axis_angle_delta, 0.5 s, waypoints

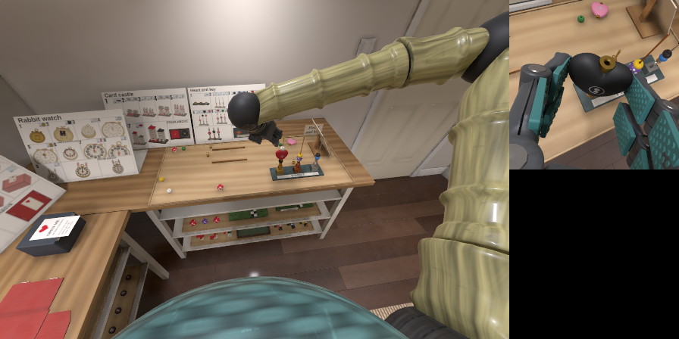R 670 -130 270, 56 -39 -73, -59 -80 -2, 53. Base. Head -7 45. Camera 131 -10 652, 70 -9 -71, -12 -99 0

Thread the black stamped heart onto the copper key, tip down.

position: 1.6 -11.3 1.0; rotation: -0.19 -0.36 0.91 23.6; gripper: 4.5
base: 0.0 0.0 0.0
